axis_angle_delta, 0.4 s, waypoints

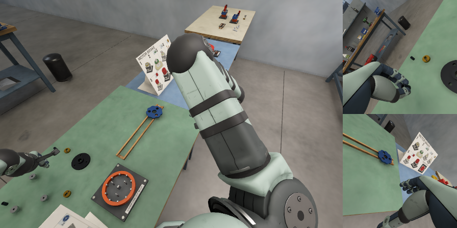R 418 -379 173, 0 1 -100, 98 -17 0, 81, tips 13 -10 103, 18 89 104, 3 90 105, -11 90 102. L 624 256 109, 0 -1 -100, -95 -31 0, 4, tips 13 -30 105, 20 -46 106, 6 -46 105, -8 -36 47. Base. Head -33 49. Camera 120 -43 730, 55 -36 -76, -55 -84 0

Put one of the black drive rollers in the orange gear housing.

right position: 0.0 0.0 0.0; thumb: 0.0 0.0 0.0; index: 0.0 0.0 0.0; ring: 0.0 0.0 0.0
left position: -10.6 -10.3 0.2; rotation: 0.04 0.04 1.00 13.3; gripper: 0.0; thumb: 0.1 -0.8 -0.2; index: -0.2 0.4 -0.2; middle: 0.0 0.4 -0.2; ring: 0.0 0.0 0.0
base: 0.0 0.0 0.0
